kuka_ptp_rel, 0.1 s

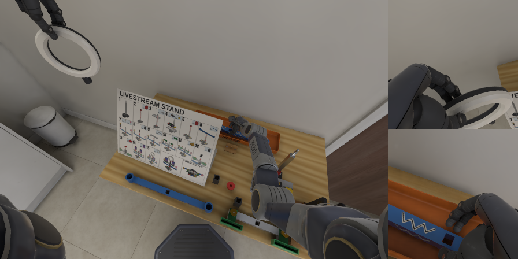R joints 2 29 8 42 16 -29 8, 640 -199 35, 16 38 -91, 93 -36 1, 32, tips 16 22 124, 24 69 125, 7 69 124, -10 43 57, -22 41 51. L joints 55 98 -52 71 74 -92 14, 578 363 577, 0 0 -100, -100 -1 0, 16, tips 16 -30 125, 25 -60 126, 7 -61 125, -10 -43 56, -22 -42 51. Torso joints 713. Base. Head 0 55. Camera 107 1 803, 57 0 -82, 0 -100 0

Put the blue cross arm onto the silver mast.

R: PTP_REL {A1 -1.05, A2 -3.66, A3 0.14, A4 7.32, A5 -1.43, A6 -3.40, A7 2.47}
R: GRIP(50.6)
R: SET_thumb({thumb_x -1.0, thumb_y 0.0, thumb_z -0.4})
R: SET_ring({ring_x 0.1, ring_y -0.6, ring_z 3.9})
R: SET_little({little_x 0.9, little_y -1.3, little_z 3.7})
L: GRIP(1.2)
